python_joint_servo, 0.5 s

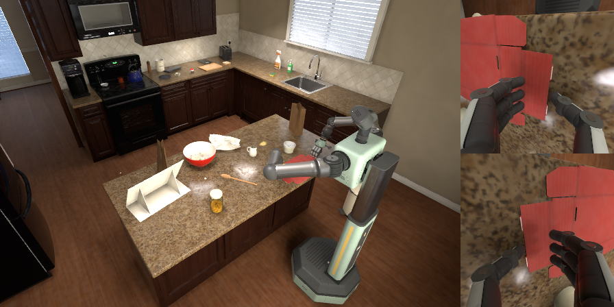R joints 77 66 -92 105 -63 12 37, 474 -274 945, -1 42 -91, -2 91 42, 39, tips 0 -29 145, 23 27 147, 0 28 147, -23 28 146. L joints 79 54 -96 112 -58 2 56, 466 145 944, 1 -42 -91, 1 91 -42, 38, tips 0 28 144, 23 -28 146, 0 -28 146, -23 -28 146. Torso joints 820. Base. Camera -490 1450 2303, 63 -51 -59, -63 -78 0
right.servo_j([1.344, 1.160, -1.607, 1.828, -1.099, 0.202, 0.642])
right.gripper.move(0.039)
right.move_thumb(0.000, -0.029, 0.145)
right.move_index(0.023, 0.027, 0.147)
right.move_middle(0.000, 0.028, 0.147)
right.move_ring(-0.023, 0.028, 0.146)
left.servo_j([1.374, 0.940, -1.668, 1.962, -1.005, 0.029, 0.969])
left.gripper.move(0.038)
left.move_thumb(0.000, 0.028, 0.144)
left.move_index(0.023, -0.028, 0.146)
left.move_middle(0.000, -0.028, 0.146)
left.move_ring(-0.023, -0.028, 0.146)
torso.move(0.820)
base.move(0.000, 0.000, 0.000)

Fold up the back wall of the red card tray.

right.servo_j([1.341, 1.151, -1.605, 1.834, -1.096, 0.194, 0.656])
right.gripper.move(0.040)
right.move_thumb(0.000, -0.030, 0.145)
right.move_index(0.023, 0.028, 0.147)
right.move_middle(0.000, 0.028, 0.146)
left.servo_j([1.369, 0.937, -1.662, 1.962, -0.997, 0.031, 0.980])
left.gripper.move(0.041)
left.move_thumb(0.000, 0.031, 0.146)
